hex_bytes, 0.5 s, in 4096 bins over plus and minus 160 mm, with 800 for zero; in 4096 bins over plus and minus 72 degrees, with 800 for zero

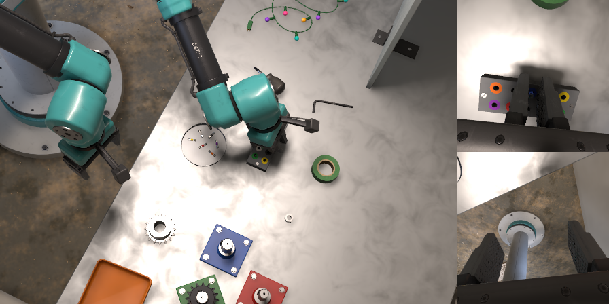R -205 1158 416, 2 100 -2, -61 0 -79, 80. L 166 1334 513, 32 94 -14, -42 0 -91, 14. Camera 1371, 4 94 34, 100 -4 0

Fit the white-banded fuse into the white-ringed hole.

9632A5B2E7E1906880D0C7B75DC49D6C2801789BFE
